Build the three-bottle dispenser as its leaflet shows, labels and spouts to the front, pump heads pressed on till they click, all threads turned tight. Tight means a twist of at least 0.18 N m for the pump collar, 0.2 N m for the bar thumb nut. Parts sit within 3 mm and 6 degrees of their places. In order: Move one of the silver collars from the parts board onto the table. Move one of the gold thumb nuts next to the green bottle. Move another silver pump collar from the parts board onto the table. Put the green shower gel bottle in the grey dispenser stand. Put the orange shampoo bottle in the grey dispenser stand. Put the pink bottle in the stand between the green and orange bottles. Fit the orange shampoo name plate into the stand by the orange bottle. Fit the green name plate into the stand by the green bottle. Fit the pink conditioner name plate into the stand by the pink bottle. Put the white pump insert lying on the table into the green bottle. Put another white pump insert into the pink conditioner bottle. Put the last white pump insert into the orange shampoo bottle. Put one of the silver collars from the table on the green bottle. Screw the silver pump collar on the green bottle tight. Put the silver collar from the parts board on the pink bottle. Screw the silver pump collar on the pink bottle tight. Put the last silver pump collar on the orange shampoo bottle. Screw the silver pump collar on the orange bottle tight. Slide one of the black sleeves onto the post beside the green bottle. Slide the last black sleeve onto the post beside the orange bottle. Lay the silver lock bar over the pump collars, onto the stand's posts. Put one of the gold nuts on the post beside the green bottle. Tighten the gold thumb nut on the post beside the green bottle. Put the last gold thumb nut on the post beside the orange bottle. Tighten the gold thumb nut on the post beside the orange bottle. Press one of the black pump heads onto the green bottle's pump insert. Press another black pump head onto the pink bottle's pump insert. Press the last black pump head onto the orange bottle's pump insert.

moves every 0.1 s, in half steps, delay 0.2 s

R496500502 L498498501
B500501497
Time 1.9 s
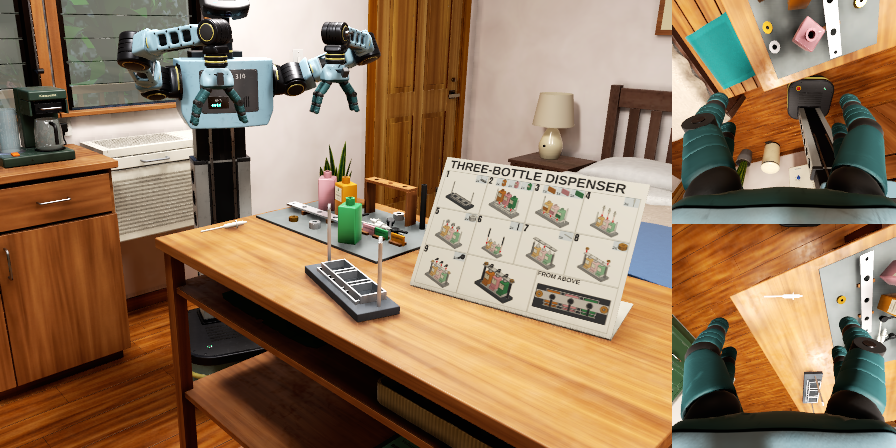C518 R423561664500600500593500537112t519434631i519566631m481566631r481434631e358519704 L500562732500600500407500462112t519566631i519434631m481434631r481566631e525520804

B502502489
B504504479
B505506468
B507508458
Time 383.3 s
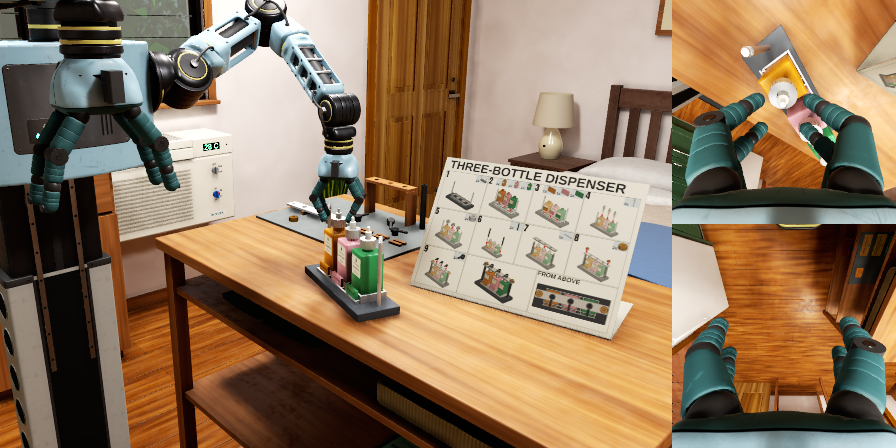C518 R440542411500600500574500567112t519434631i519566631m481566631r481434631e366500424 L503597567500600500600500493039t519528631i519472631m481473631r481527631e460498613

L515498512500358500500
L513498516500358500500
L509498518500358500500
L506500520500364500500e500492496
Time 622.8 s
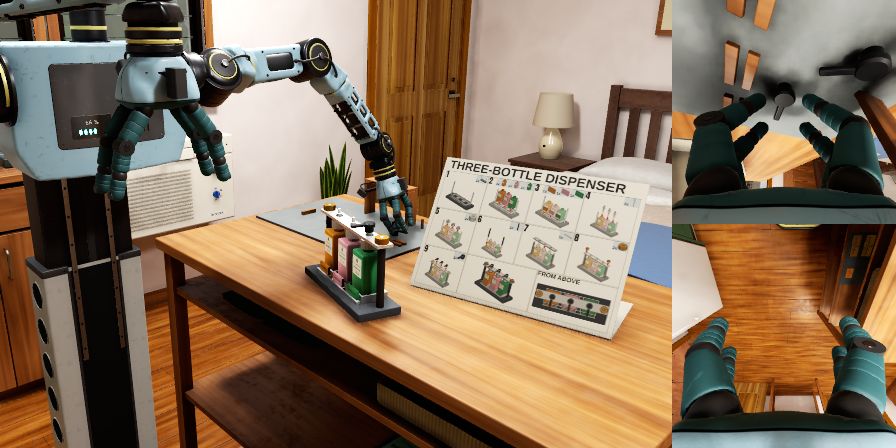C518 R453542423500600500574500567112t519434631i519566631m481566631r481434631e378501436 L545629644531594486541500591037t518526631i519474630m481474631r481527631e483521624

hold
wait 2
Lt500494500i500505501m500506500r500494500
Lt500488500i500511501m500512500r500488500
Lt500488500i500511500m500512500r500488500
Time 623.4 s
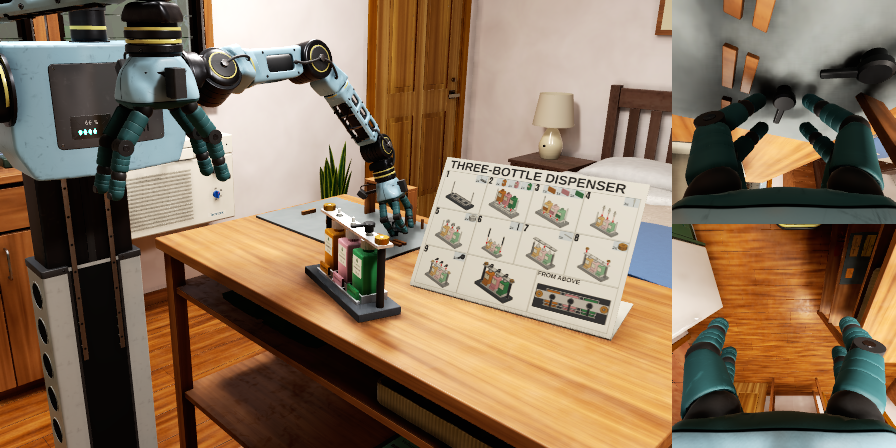C518 R453542423500600500574500567112t519434631i519566631m481566631r481434631e378501436 L545630644531594486541500591037t518526631i519474630m481474631r481527631e483522624

Lt500497499i500505499m500505499r500495499
Lt500491496i500516494m500514494r500485494
Lt500483492i500528486m500524487r500475487
Lt500478490i500533482m500529483r500471483
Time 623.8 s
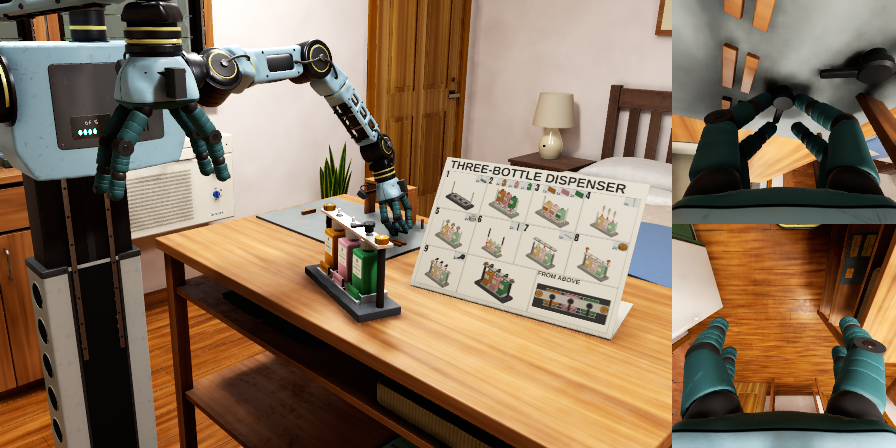C518 R452542423500600500574500567112t519434631i519566631m481566631r481434631e378501436 L545630644531594486541500591020t518517631i519481632m481484631r481516631e483522624

Lm500520488r500480487
Lt500478490i500533482m500520488r500480488
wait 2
L497482499
L495466496500504500500
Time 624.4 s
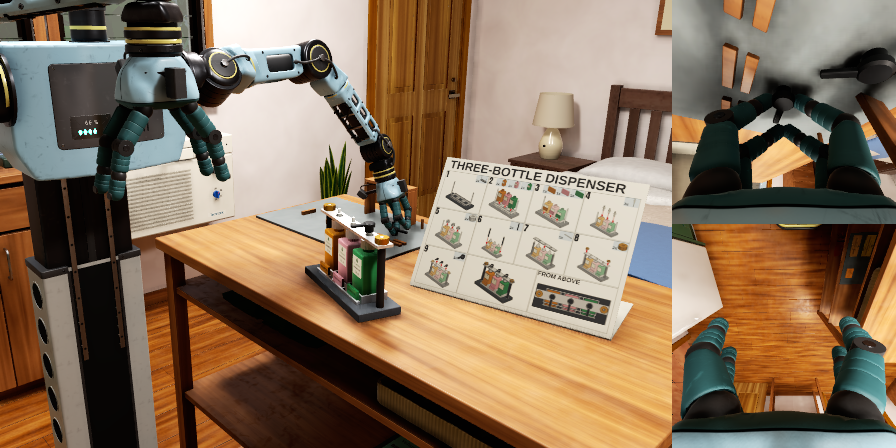C518 R453542423500600500574500567112t519434631i519566631m481566631r481434631e378501436 L545630644531594486541500591017t518516630i519483631m481495626r481505627e483522624

L486444473506526503500
L475428448513552507500
L465416415516572510500
L456412394515582512500
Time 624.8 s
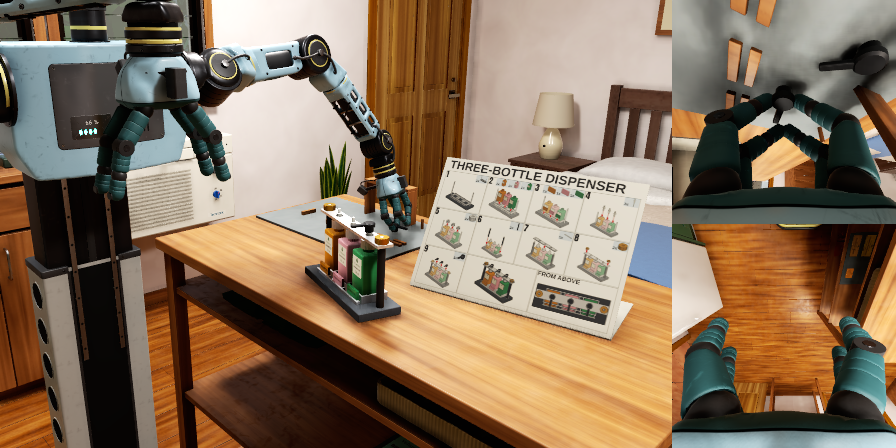C518 R453542423500600500574500567112t519434631i519566631m481566631r481434631e378501436 L545626643530594486544499590017t518516630i519483631m481495626r481505627e482518625

L451412379513584511500
L447414372510582511500
L445418368507578510500
L444424367505574509500
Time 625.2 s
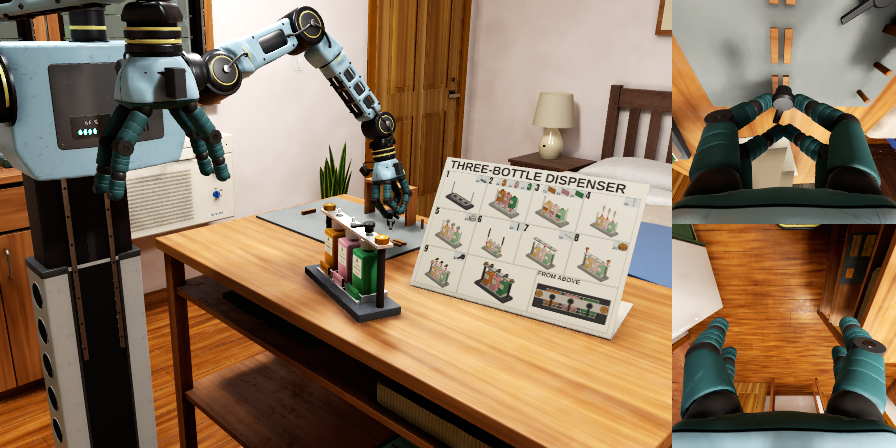C518 R452542423500600500574500567112t519434631i519566631m481566631r481434631e378501436 L539613628519597484575495565017t518516630i519483631m481495626r481505627e479502622

L441428364503572510500
L440432362500572509500
L439438360498572510500
L439444360496574509500
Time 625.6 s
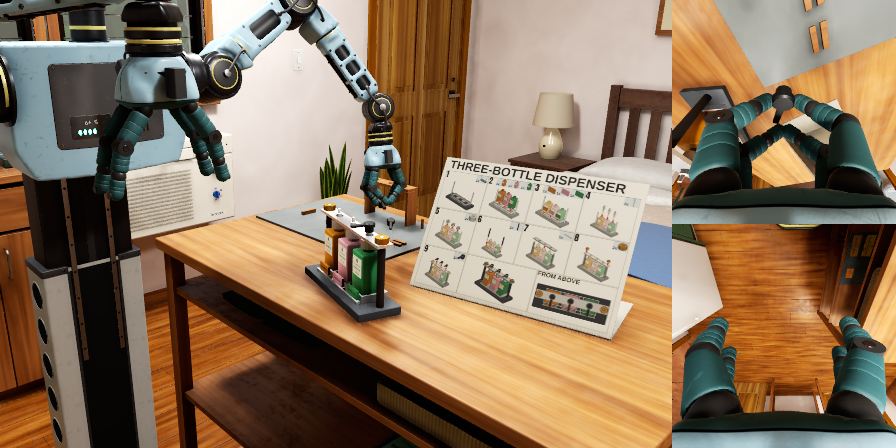C518 R452542423500600500574500567112t519434631i519566631m481566631r481434631e378501437 L530601607508598483595497530017t518516630i519483631m481495626r481505627e475488616

L438450359494576510500
L438454359491580509500
L440462358487584509500
L441470360482590509500
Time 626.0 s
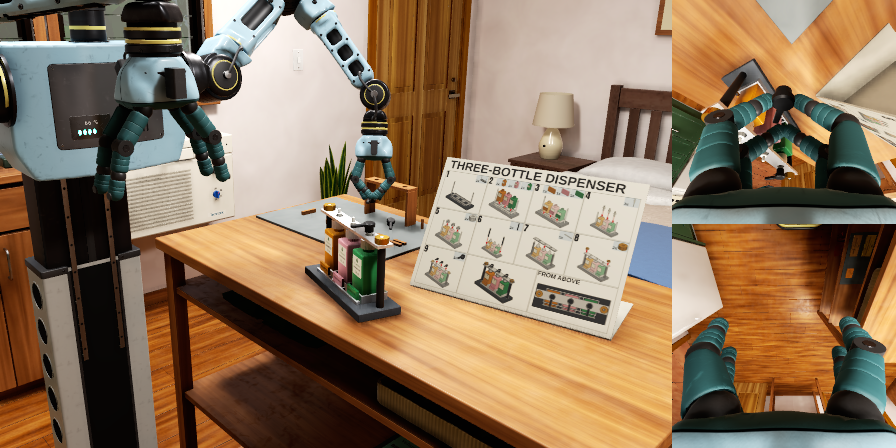C518 R452543423500600500574500567112t519434631i519566631m481566631r481434631e378501437 L521591585497598482599501490017t518516630i519483631m481495626r481505627e472481611

L445482373480592508500
L454492393477586507500
L466500425480564506500
L479504455487540505500
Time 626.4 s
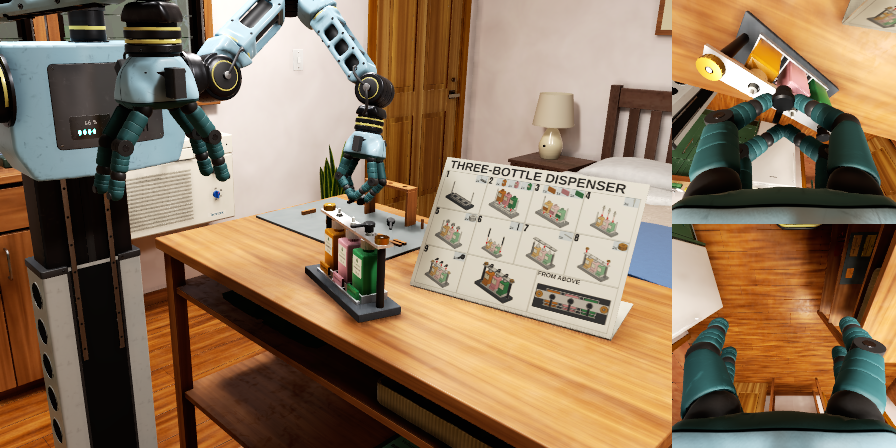C518 R452542423500600500574500567112t519434631i519566631m481566631r481434631e378501437 L512586563483596480584504445017t518516630i519483631m481495626r481505627e476483610

L486504478492520502500
L493502490
hold
hold
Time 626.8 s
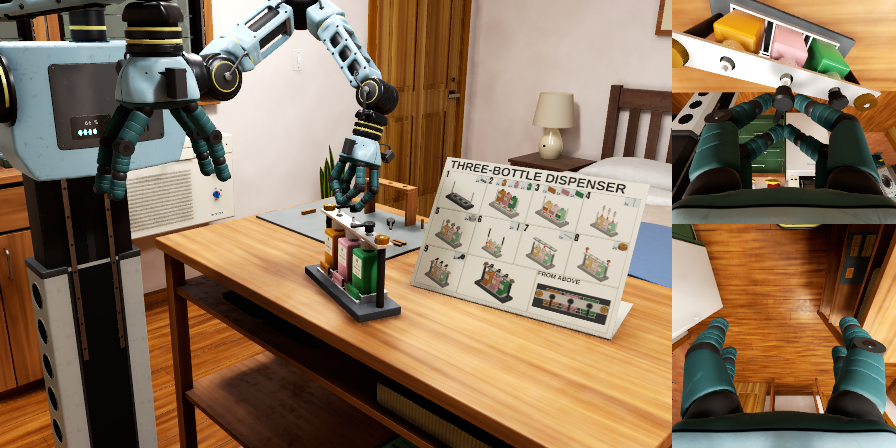C518 R453542423500600500574500567112t519434631i519566631m481566631r481434631e378501437 L508587553474594479565501424017t518516630i519483631m481495626r481505627e481489611

hold
hold
L498500501499500503500
L500500500500502509500
L500502500
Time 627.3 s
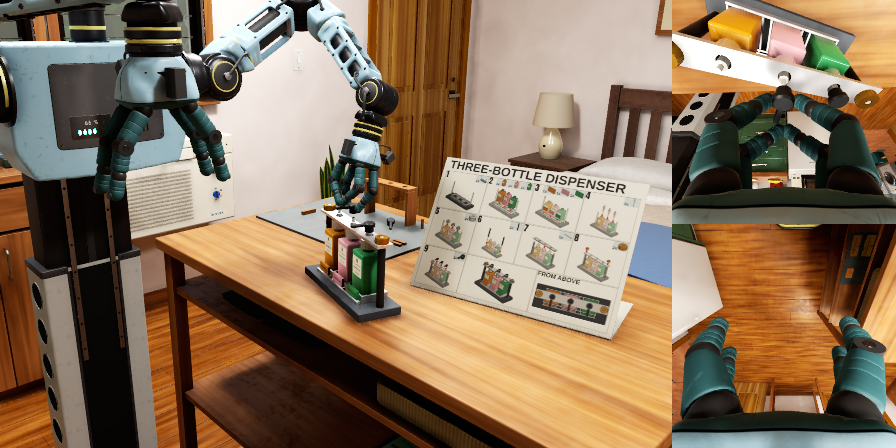C518 R453542423500600500574500567112t519434631i519566631m481566631r481434631e378501437 L508587552474594478564500423017t518516630i519483631m481495626r481505627e481490611

L500504500501502506500
L498508501
L498510501
L497512499
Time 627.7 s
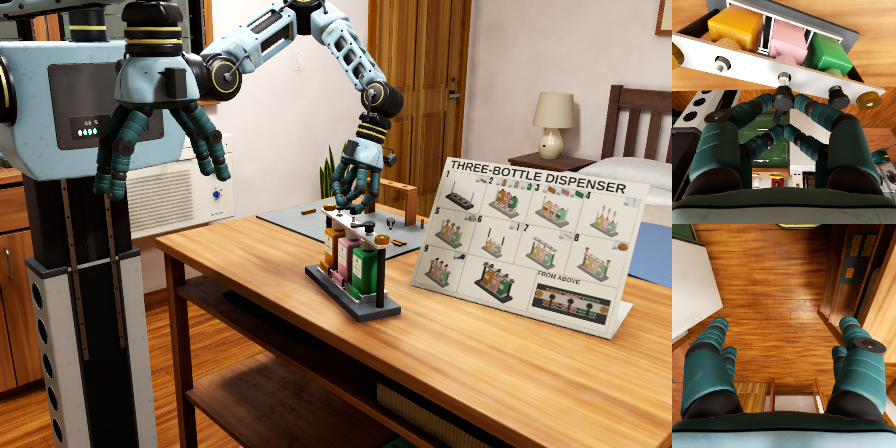C518 R453542423500600500574500567112t519434631i519566631m481566631r481434631e378501437 L508588552470593479563503422017t518516630i519483631m481495626r481505627e483492611

L497512499
L497512499
L496512502
L496512502
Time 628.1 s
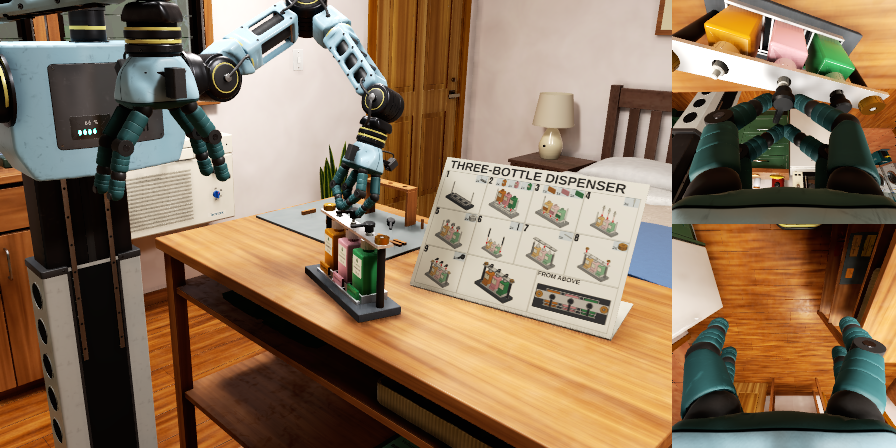C518 R452542423500600500574500567112t519434631i519566631m481566631r481434631e378501436 L508590552469593479563503422017t518516630i519483631m481495626r481505627e484493611

L496510502
hold
L496498500
hold
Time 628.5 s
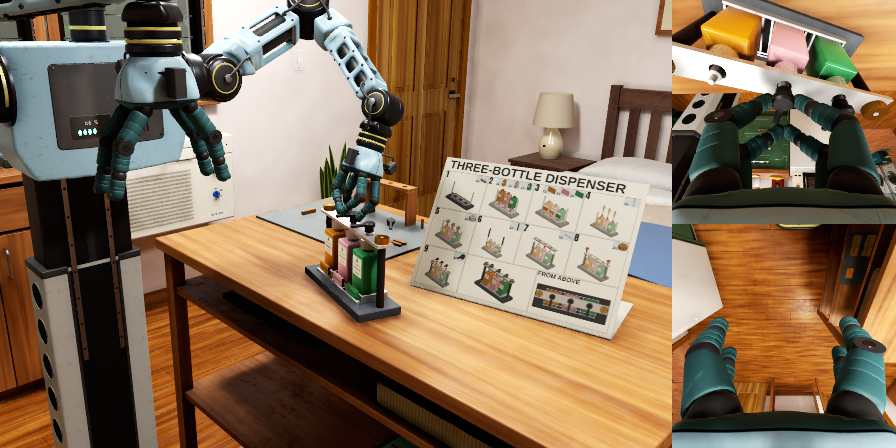C518 R453542423500600500574500567112t519434631i519566631m481566631r481434631e378501437 L508592552469593479563503422017t518515630i519483631m481495626r481505627e485494611

L498498501
hold
Li500534481r500480487
hold
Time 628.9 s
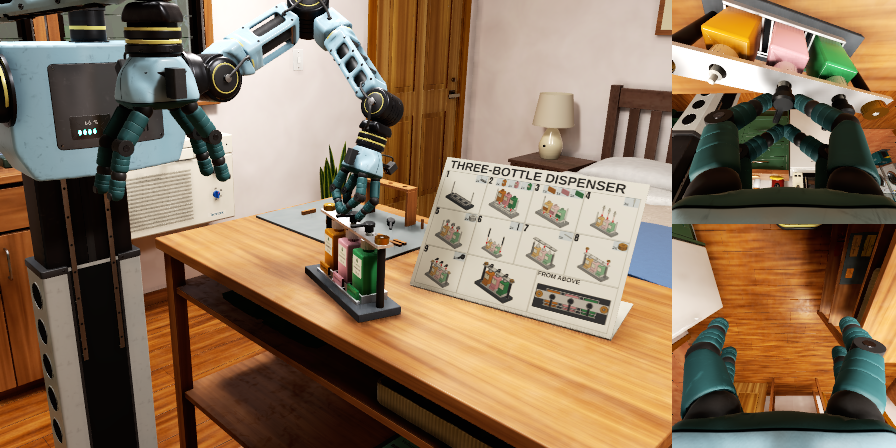C518 R453543423500600500574500567112t519434631i519566631m481566631r481434631e378501437 L508592552469593479563503422017t518515630i519483631m481495626r481505627e485494611

hold
L497500499
L497502499
L497504499
L498506501
L498508501
hold
L497508499
hold
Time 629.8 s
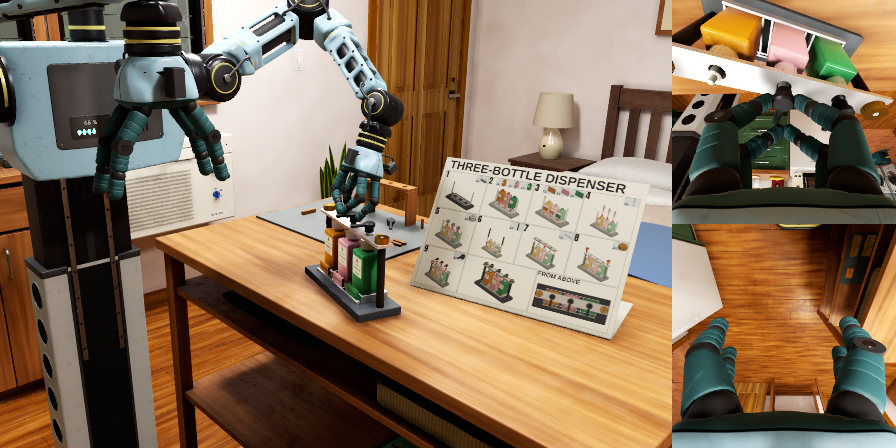C518 R452542423500600500574500567112t519434631i519566631m481566631r481434631e378501437 L508592552470593479563503422017t518515630i519483631m481495626r481505627e485494611

hold
L496506502
hold
hold
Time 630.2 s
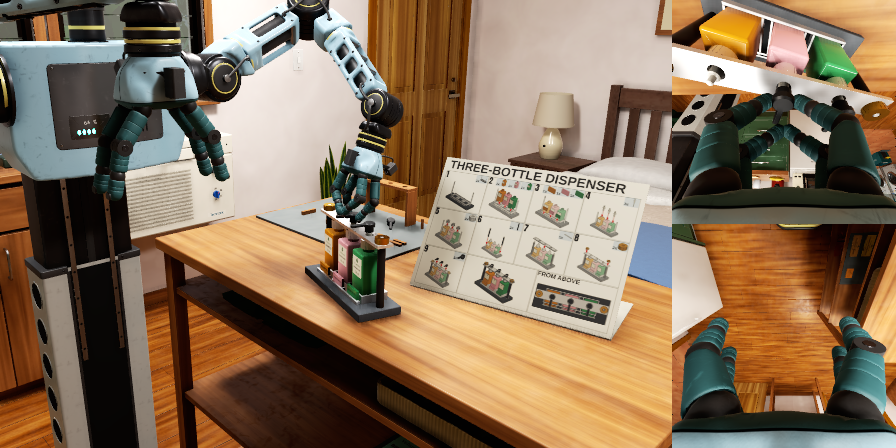C518 R452542423500600500574500567112t519434631i519566631m481566631r481434631e378501437 L508592552470593479563503422016t518515630i519483631m481495626r481505627e485494611

L498500501500500500500
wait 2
L498500501
L498498501
hold
Lm500519488
Lm500518488r500481487
Lt501480491i500534480
Lt500488496i500520491m500509494r500491494
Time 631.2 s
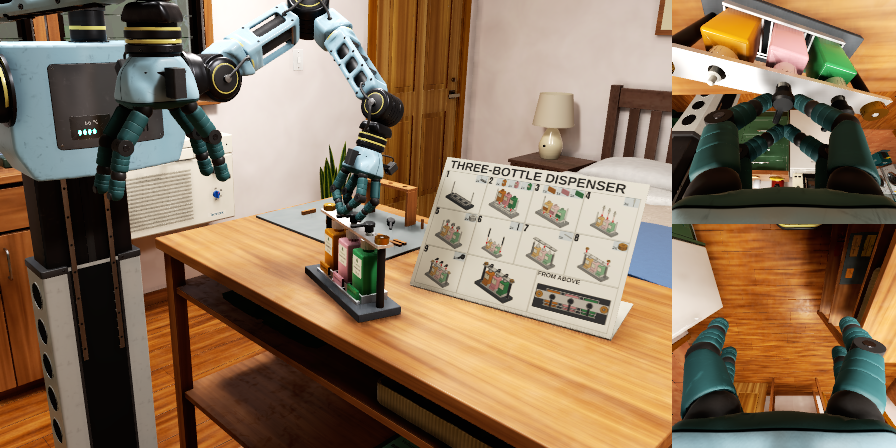C518 R453542423500600500574500567112t519434631i519566631m481566631r481434631e378501437 L508592552470593479563503422017t518515630i519483631m481495626r481505627e485494611

Lt500499500i500502500m500498500r500502500
Lt500502500i500498500m500495500r500505500
Lt500504500i500496500m500493501r500507501
Lt500507500i500494500m500488502r500513502
Lt500507500i500494499m500487503r500514503
Lt500504500i500497500m500488503r500512503
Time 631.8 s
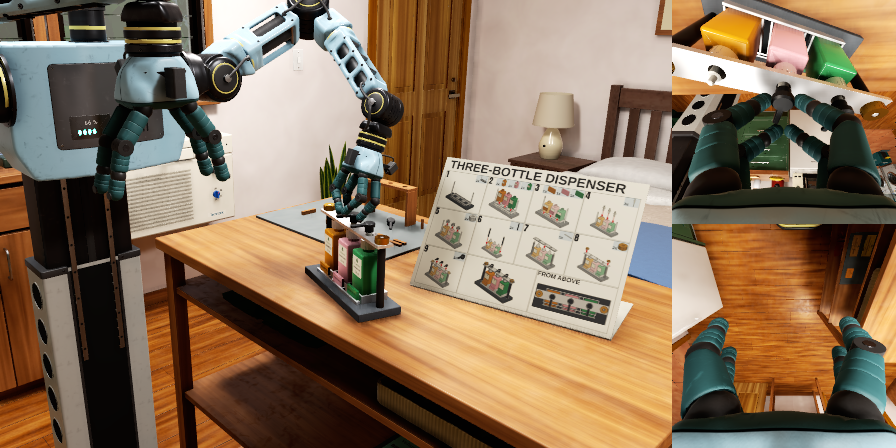C518 R452542423500600500574500567112t519434631i519566631m481566631r481434631e378501437 L508592552470593479563503422022t518518630i519480631m481491626r481509627e485494611

hold
L496492502t500500501m500495502r500504502
L499480503i500501500
L503468510503500501500m500499501
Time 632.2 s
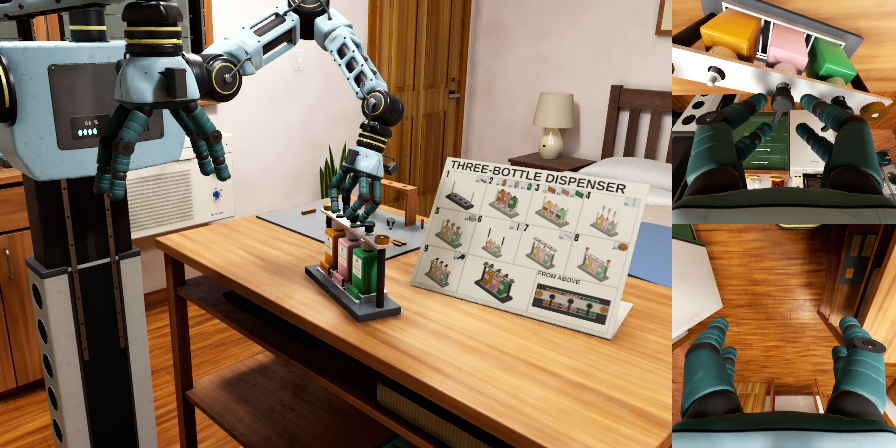C518 R453542423500600500574500567112t519434631i519566631m481566631r481434631e378501436 L508592552470593479563503422033t518524630i519475631m481477630r481523630e485494611

L505456522506502499500
L512448545513504495500
L519440576520508492500m500501500r500499500
L525438604526508489500
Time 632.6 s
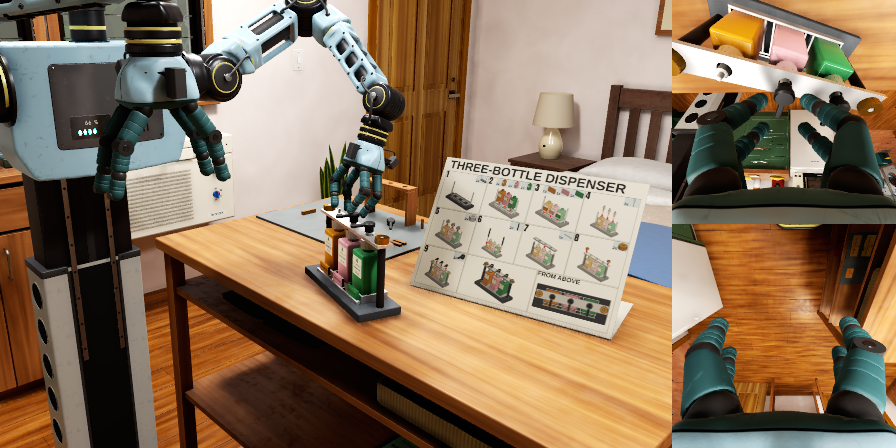C518 R453542423500600500574500567112t519434631i519566631m481566631r481434631e378501436 L509588554470593480563504422032t518524631i519476631m481475631r481525631e483492611

L530440627527510491500
L533448643527510491500e451476519
L535458651526510493500e460488523
L536468657525508492500
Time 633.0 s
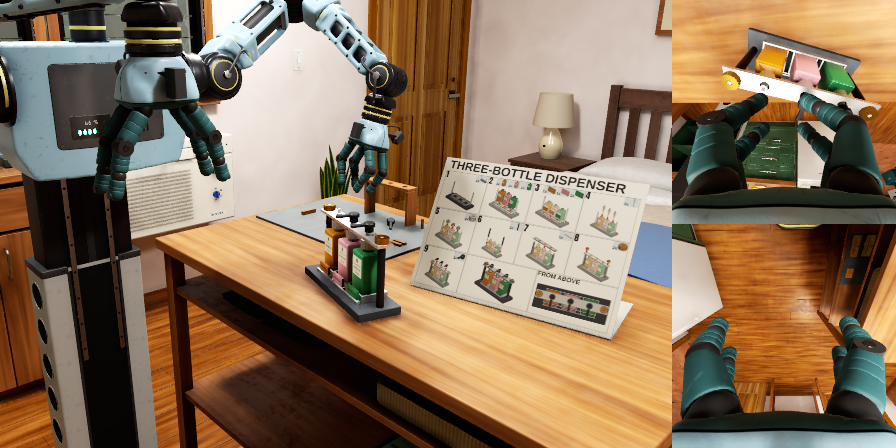C518 R452542423500600500574500567112t519434631i519566631m481566631r481434631e378501437 L513579568474596492560509420032t518524631i519476631m481476631r481524631e475484612

L537478659523508493500
L538484660523506493500
L538486660522506495500
L538488660522506495500
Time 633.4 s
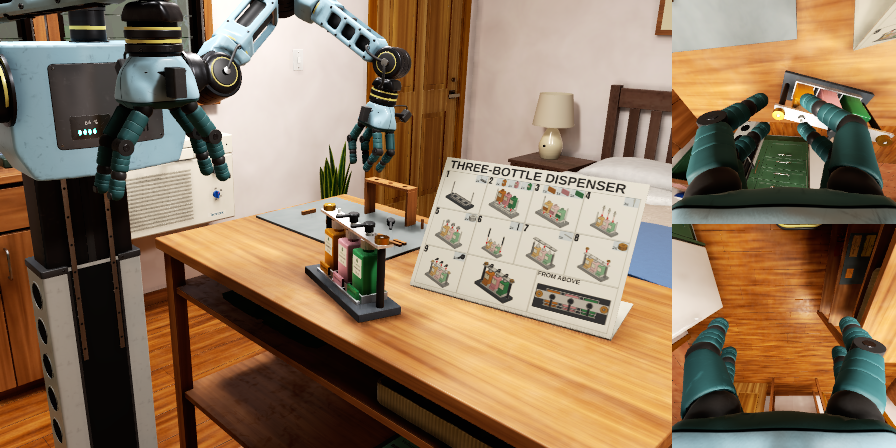C518 R453542423500600500574500567112t519434631i519566631m481566631r481434631e378501437 L520573592479598505557516419032t518524631i519476631m481476631r481524631e469483615

L538490660520506494500
L538490660520506494500
L538486660518506495500
L538482660516506496500
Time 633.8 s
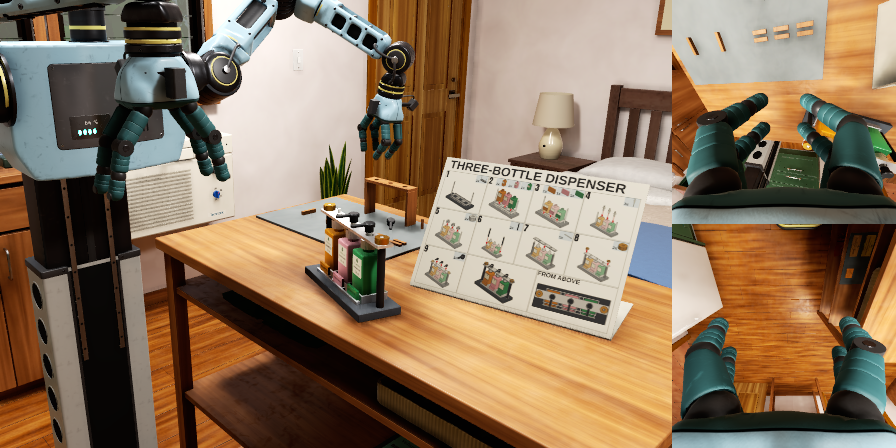C518 R453542423500600500574500567112t519434631i519566631m481566631r481434631e378501437 L526572618481597515555523420032t518524631i519476631m481476631r481524631e468484617

L538478660513506495500
L534476649512504496500
L528478623
L518482587
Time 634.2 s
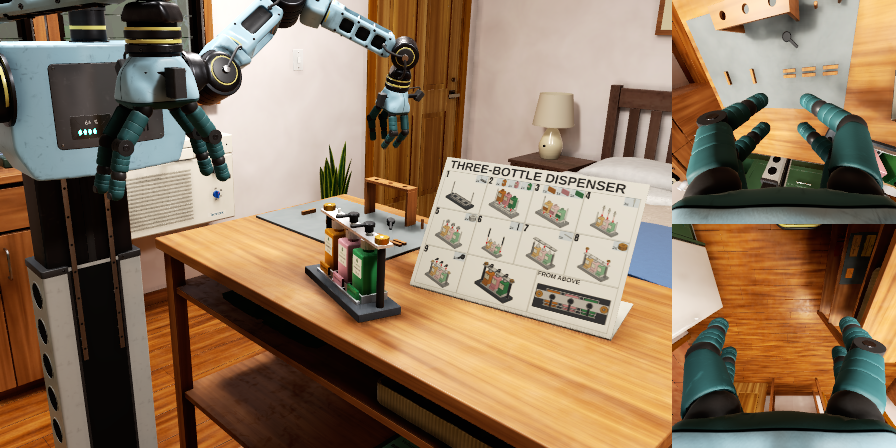C518 R453542423500600500574500567112t519434631i519566631m481566631r481434631e378501436 L533569643484596523553528420032t518524631i519476631m481476631r481524631e471489620

L508488550
hold
hold
hold
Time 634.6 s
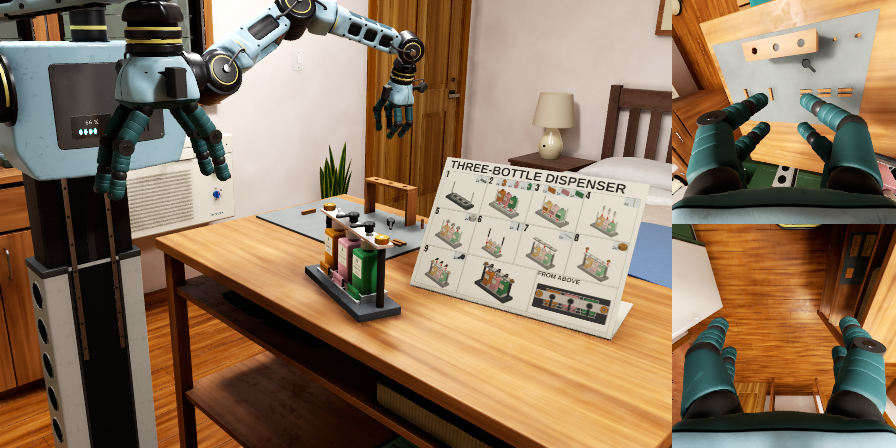C518 R453542423500600500574500567112t519434631i519566631m481566631r481434631e378501436 L537566659485596525553530420032t518524631i519476631m481476631r481524631e475495621

hold
L498500501
hold
R496502500 L497502499
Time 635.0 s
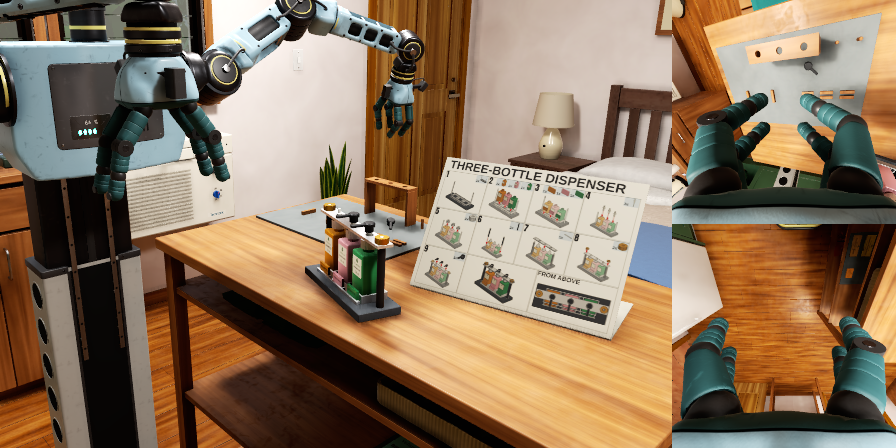C518 R452542423500600500574500567112t519434631i519566631m481566631r481434631e378501436 L538566660485595526553530421032t518524631i519476631m481476631r481524631e475495621

R496510500e503512501 L497510499e504514498
R496526500e503528501 L496524500e502528499
R496542500e504544503 L496542500e502546499
R498558501e503556501 L497556499e503558501
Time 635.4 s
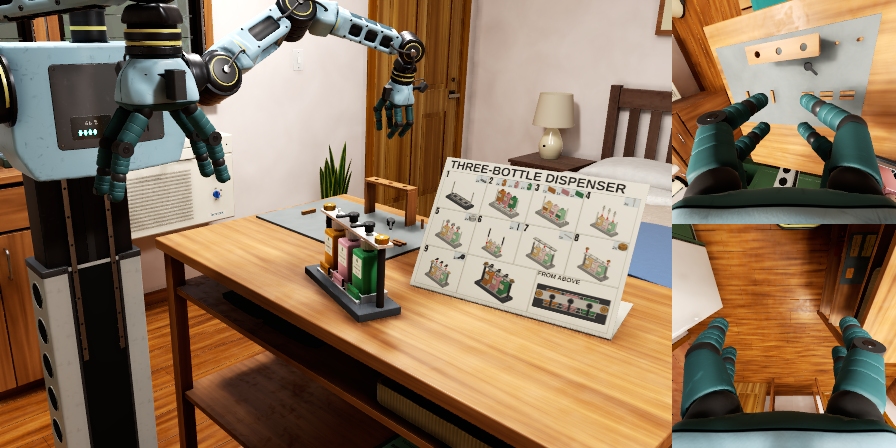C518 R452543423500600500574500567112t519434631i519566631m481566631r481434631e378501436 L538567660485595526553530421032t518524631i519476631m481476631r481524631e475496621

R498568501e502562499 L497566499e504564500
R498568501e502564499 L497568499e504564500
R496562500e502562499 L496562500e504562500
R496558500e503560501 L496556500e502560499
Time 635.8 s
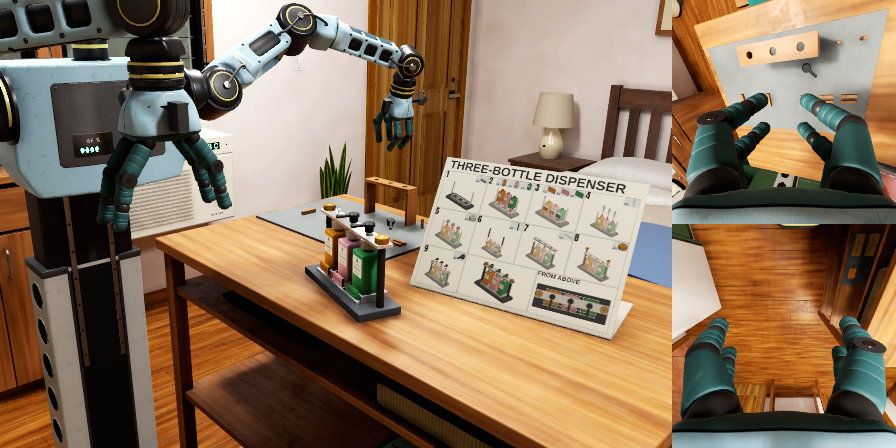C518 R453553423500600500574500567112t519434631i519566631m481566631r481434631e378509436 L538576660485595526553530421032t518524631i519476631m481476631r481524631e475503621

R496558500e503560501 L496556500e502560499
R496558500e503560501 L496558500e503562501
R496558500e503558501 L498558501e503562501
R498556501e503556501 L498554501e502560499
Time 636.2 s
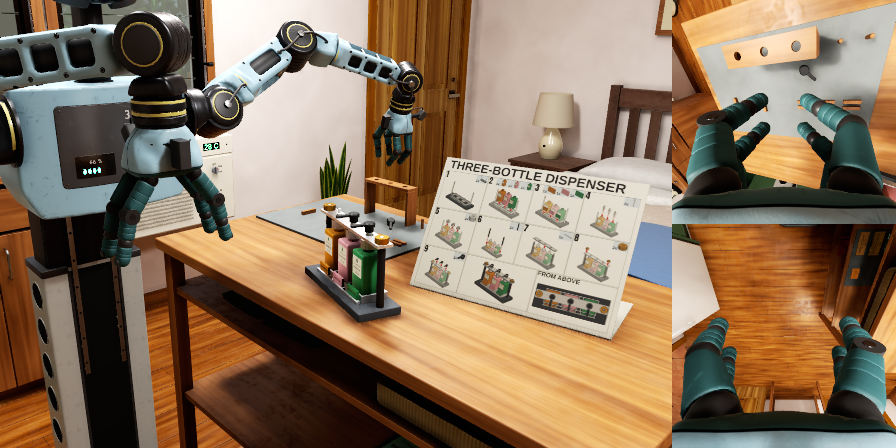C518 R452562423500600500574500567112t519434631i519566631m481566631r481434631e378519436 L538586660485595526553530421032t518524631i519476631m481476631r481524631e475513621

R498554501e504556503 L498552501e502558499
R496550502e504554503 L496548500e502556499
R496540500e505552504 L496540500e501552497
R496526500 L496526500e502538499
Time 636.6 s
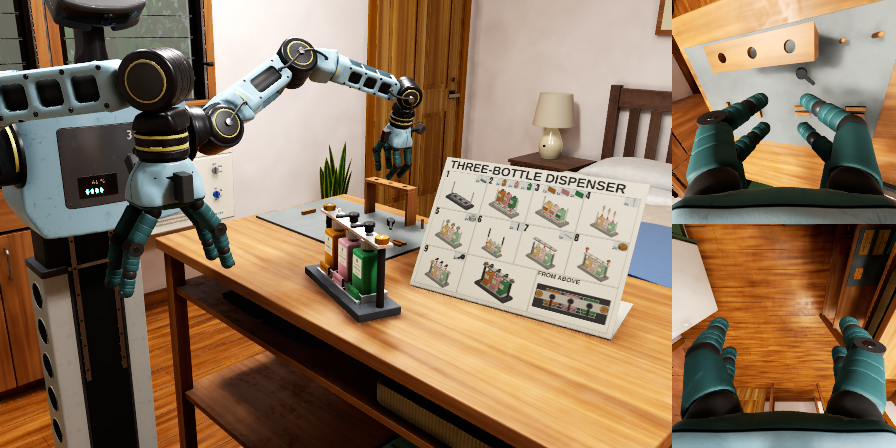C518 R453571423500600500574500567112t519434631i519566631m481566631r481434631e378528436 L538594660485595526553530421032t518524631i519476631m481476631r481524631e476522621

hold
hold
hold
hold
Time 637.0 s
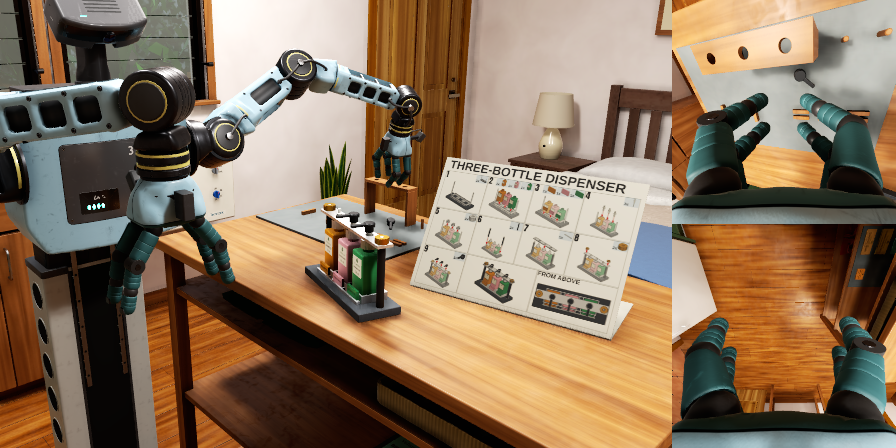C518 R453576423500600500574500567112t519434631i519566631m481566631r481434631e378534436 L538599660485595526553530421032t518524631i519476631m481476631r481524631e475529621

L500528496
L502556495
L500584496
L497596499
L494586501
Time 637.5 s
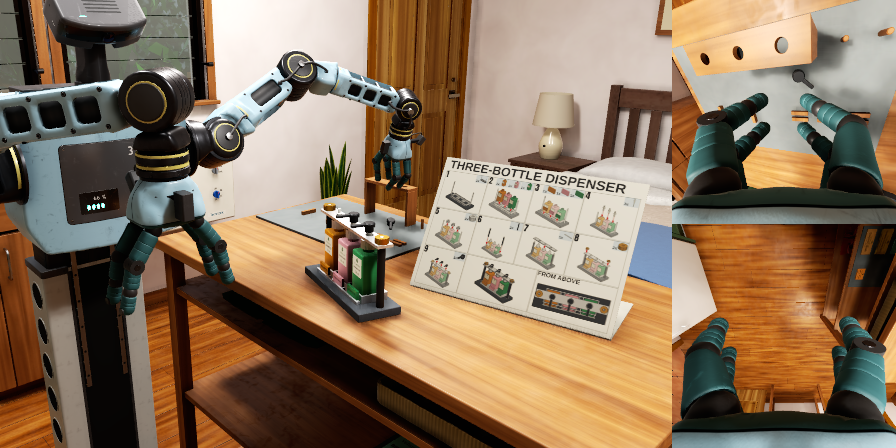C518 R452576423500600500574500567112t519434631i519566631m481566631r481434631e378534436 L538603660485595526553530421032t518524631i519476631m481476631r481524631e476530621

L492568502
L492540502
hold
hold
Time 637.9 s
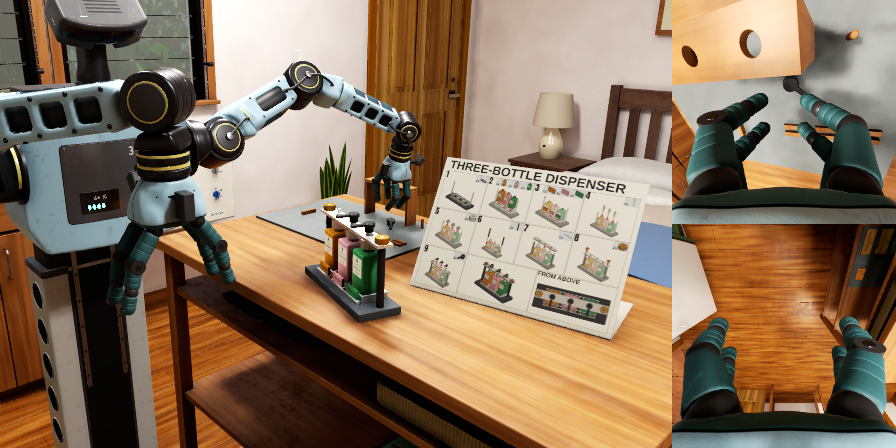C518 R453576423500600500574500567112t519434631i519566631m481566631r481434631e378534436 L538617660485595526553530421032t518524631i519476631m481476631r481524631e479535622

L498500501
hold
hold
L496512502499500498500
L496526505
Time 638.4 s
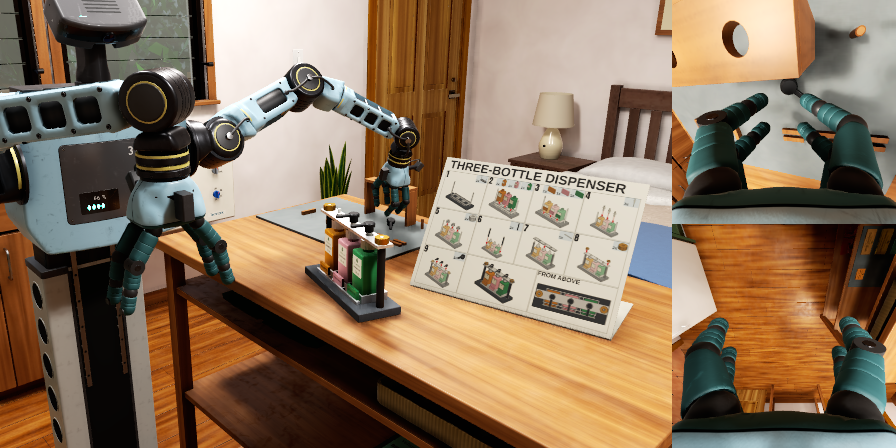C518 R452576423500600500574500567112t519434631i519566631m481566631r481434631e378534436 L537620660485595526553530421032t518524631i519476631m481476631r481524631e479536622

L497536506496500497500
L497536506
L497526504499500498500
hold
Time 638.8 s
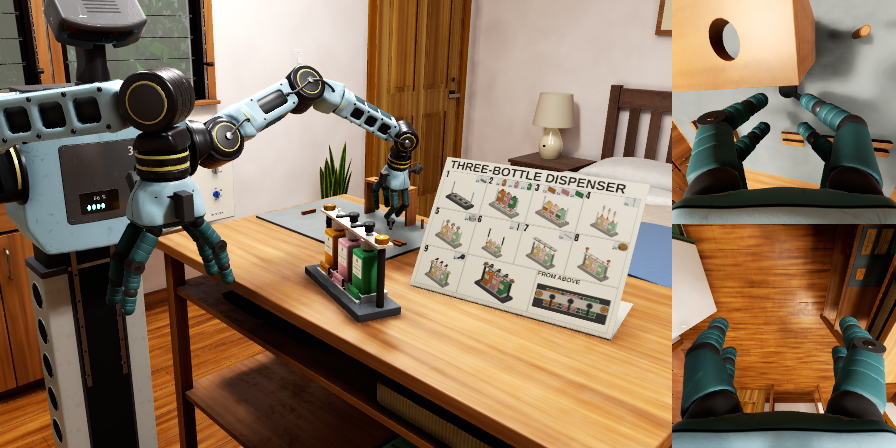C518 R452576423500600500574500567112t519434631i519566631m481566631r481434631e378534436 L537623661486596526553529420032t518524631i519476631m481476631r481524631e480538623

hold
hold
hold
hold
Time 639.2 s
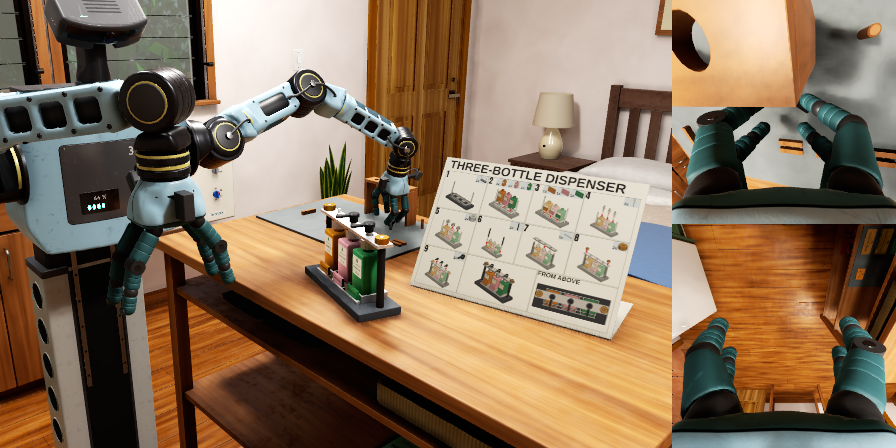C518 R452576423500600500574500567112t519434631i519566631m481566631r481434631e378534436 L537626661486596525553529420032t518524631i519476631m481476631r481524631e480540623

L496500502
L496502500
L494504501
L494508501
L496510502
L496510502
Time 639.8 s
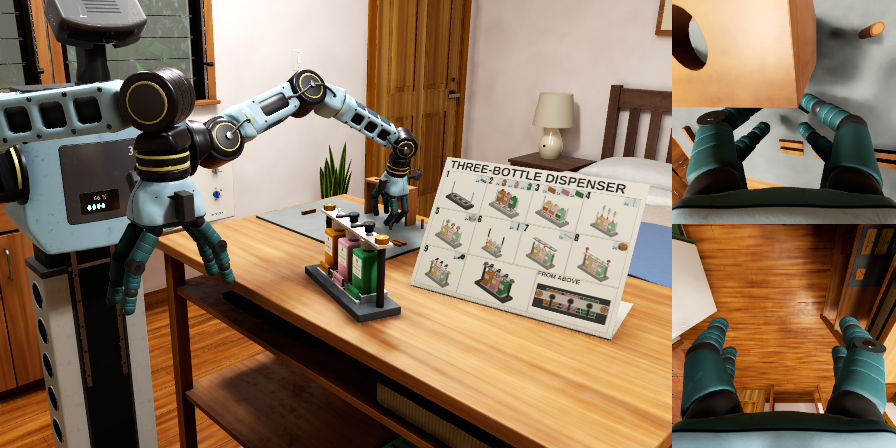C518 R452576423500600500574500567112t519434631i519566631m481566631r481434631e378534436 L537627661486596525553529420032t518524631i519476631m481476631r481524631e480540623

L496510502
L496510502
L496510502
L496510502
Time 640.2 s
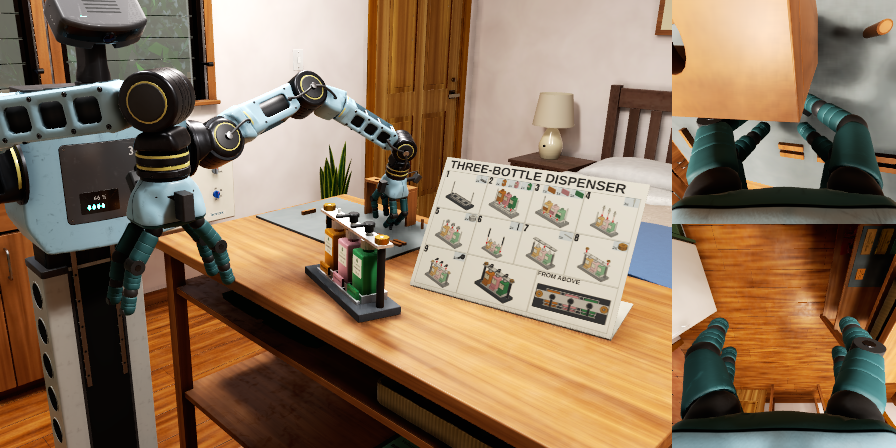C518 R452576423500600500574500567112t519434631i519566631m481566631r481434631e378534436 L537629662486596525553529420032t518524631i519476631m481476631r481524631e481541623

hold
hold
hold
Lt500494500i500505500m500506500r500494500
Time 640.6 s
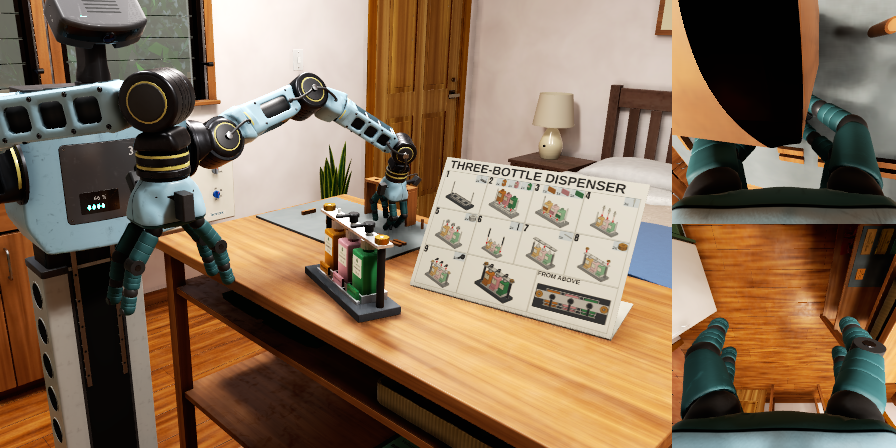C518 R452576423500600500574500567112t519434631i519566631m481566631r481434631e378534436 L537630662486596525553529420032t518524631i519476631m481476631r481524631e481542623

Lt500497499i500503499m500503499r500497499
Lt500490497i500514496m500514496r500485496
Lt500483493i500526489m500526489r500474489
Lt500497501i500502501m500502501r500498501
Lt500503501i500495501m500498503r500503503
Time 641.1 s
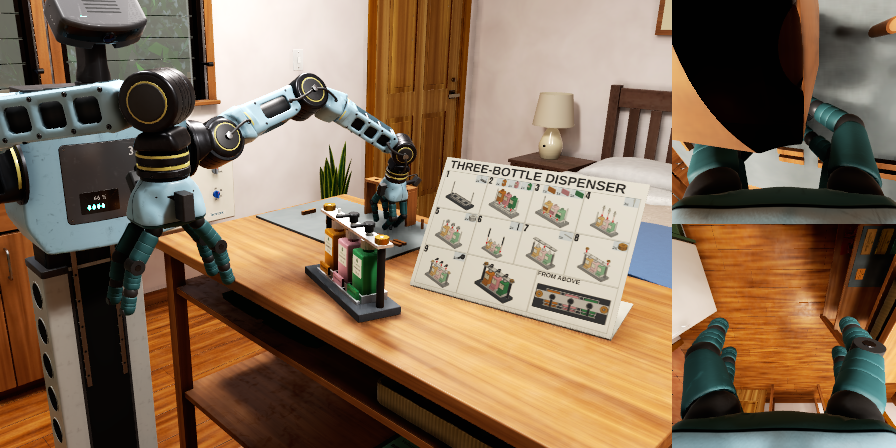C518 R452576423500600500574500567112t519434631i519566631m481566631r481434631e378534436 L537631662486596525553529420023t518519630i519481630m481481630r481519630e481542623

Lt500495499i500509498m500500501r500499501
Lt500486494i500524490m500517492r500482492
Lt500479490i500533483m500527483r500472483
Lm500522486r500478485
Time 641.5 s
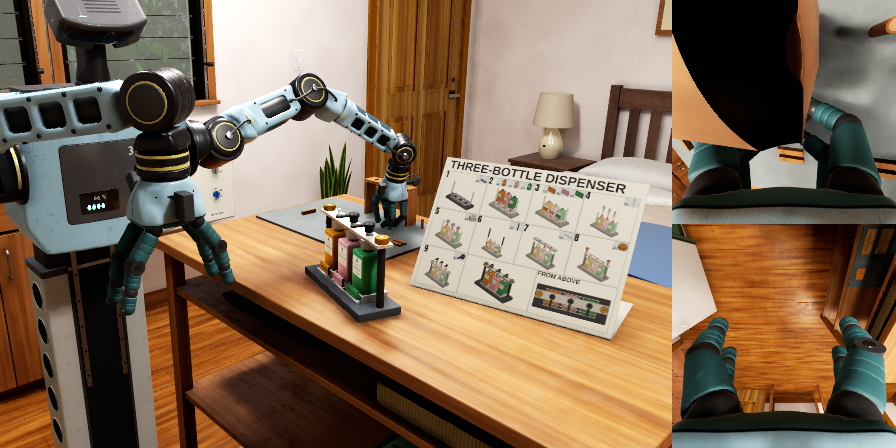C518 R452576423500600500574500567112t519434631i519566631m481566631r481434631e378534436 L537631662486596525553529420021t518518631i519481630m481488630r481511630e481542623

Lt500478490i500532482m500522486r500478485
Lr500478486
hold
hold
L498480496
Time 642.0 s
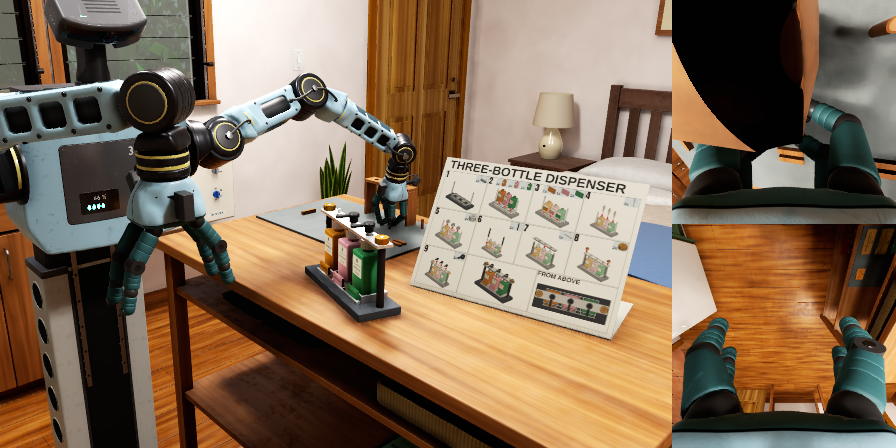C518 R452576423500600500574500567112t519434631i519566631m481566631r481434631e378534436 L537631662486596525553529420017t518516630i519483630m481494627r481504627e481542623

L499462494
L500438491
L499426485498502501500
L488418464493514504500
L475418439488528506500
